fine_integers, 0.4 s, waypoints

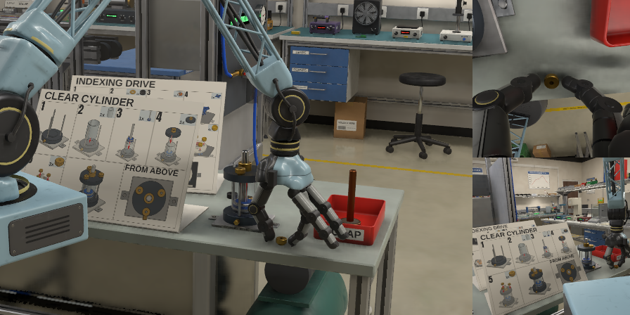R 654 -147 24, 0 0 -100, 26 -97 0, 31, tips 0 -28 176, 30 125 157, 0 26 178, -30 125 157. Camera -582 -1121 602, 72 65 -26, 67 -74 2
65398,-14728,2403,31121,4103,21,3051,0,-2803,17580,3035,12463,15662,0,2578,17831,-3034,12501,15653

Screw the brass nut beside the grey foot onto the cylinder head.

65397,-14723,2402,31121,4104,23,480,0,-1980,17577,3034,12464,15660,0,1677,17839,-3034,12502,15650
